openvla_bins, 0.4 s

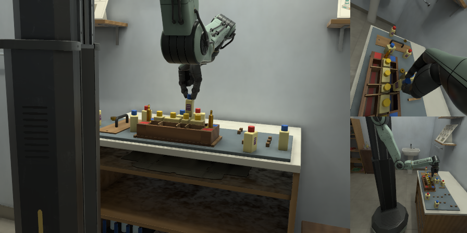R 53 -82 1245, -3 98 19, -65 -17 74, 7, tips 20 37 148, 21 71 150, 8 54 76, -14 52 67. Base. Camera 327, 3 -98 -19

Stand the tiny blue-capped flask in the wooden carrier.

127 150 132 126 133 129 0 128 128 128 128 128 128 128 128 128 128 128 128 128 128 128
